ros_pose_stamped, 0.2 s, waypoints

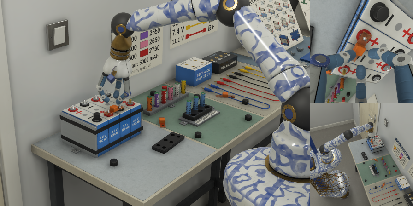R 659 40 164, 16 0 -99, 99 -6 16, 27, tips 0 -19 145, 20 11 146, -20 10 145. Base. Camera -322 1180 853, 53 -73 -43, -81 -59 2
pose: {position: {x: 0.6589, y: 0.0403, z: 0.1639}, orientation: {x: 0.726, y: 0.683, z: 0.059, w: 0.053}}
gripper: {position: 0.0267}
thumb: {thumb_x: 0.0000, thumb_y: -0.0194, thumb_z: 0.1451}
index: {index_x: 0.0195, index_y: 0.0106, index_z: 0.1457}
middle: {middle_x: -0.0199, middle_y: 0.0103, middle_z: 0.1454}
base: {forward: 0.0000, left: 0.0000, turn_left: 0.000}

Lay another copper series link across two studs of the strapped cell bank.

pose: {position: {x: 0.6589, y: 0.0404, z: 0.1818}, orientation: {x: 0.707, y: 0.668, z: 0.179, w: 0.149}}
gripper: {position: 0.0304}
thumb: {thumb_x: 0.0000, thumb_y: -0.0232, thumb_z: 0.1457}
index: {index_x: 0.0201, index_y: 0.0111, index_z: 0.1461}
middle: {middle_x: -0.0203, middle_y: 0.0112, middle_z: 0.1459}
